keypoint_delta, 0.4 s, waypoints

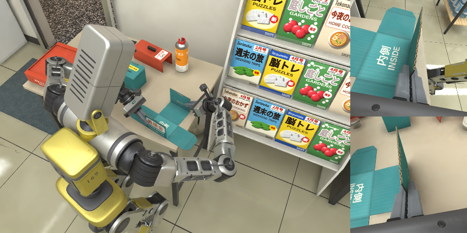R 41 1091 894, -66 56 49, 59 0 80, 1. L -146 1097 802, 62 64 -46, -59 -1 -81, 1. Base. Camera 1146, -1 80 60, 100 2 0

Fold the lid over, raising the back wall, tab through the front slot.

R487484482511503515516494521 L500501500499500499504500507 B500500500
